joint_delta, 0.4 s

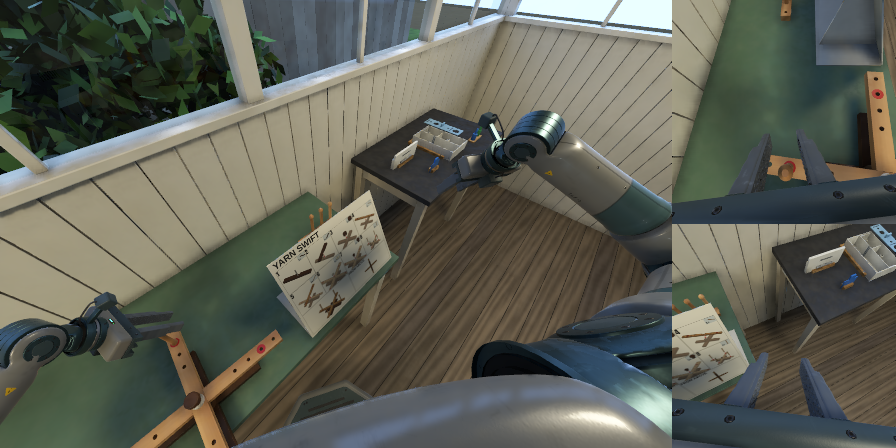R joints 16 70 -4 128 -119 90 41, 532 -478 361, 49 -5 -87, -9 -100 1, 50. L joints -10 54 -3 124 -116 70 -22, 452 347 150, 33 -38 -86, -76 -65 0, 39. Torso joints 884. Base. Head -16 50. Camera 126 -21 806, 62 -18 -76, -27 -96 0

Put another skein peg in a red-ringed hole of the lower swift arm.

R497501503501501498500500 L714391335434444591505500 B500500500
